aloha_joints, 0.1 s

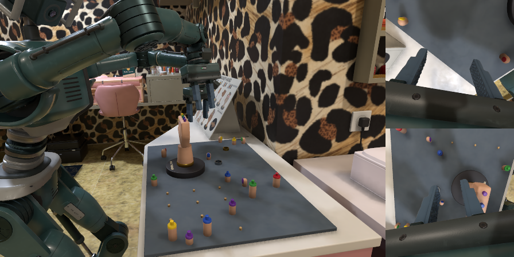R joints 112 15 -102 81 -79 98 -46, 505 -82 234, 9 -25 -96, -95 -33 0, 34. L joints 100 31 -101 85 99 -85 -8, 522 151 140, 0 0 -100, -87 -50 0, 69. Torso joints 376. Base. Camera 355 -815 386, 14 95 -29, 99 -16 -3
[1.738, 0.548, -1.768, 1.475, 1.722, -1.478, -0.140, 0.62, 1.952, 0.260, -1.784, 1.410, -1.385, 1.711, -0.811, 0.30, 0.376, 0.000, 0.000, 0.000]

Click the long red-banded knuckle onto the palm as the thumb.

[1.736, 0.548, -1.769, 1.475, 1.720, -1.476, -0.140, 0.62, 1.880, 0.313, -1.812, 1.355, -1.496, 1.610, -1.137, 0.30, 0.377, 0.000, 0.000, 0.000]
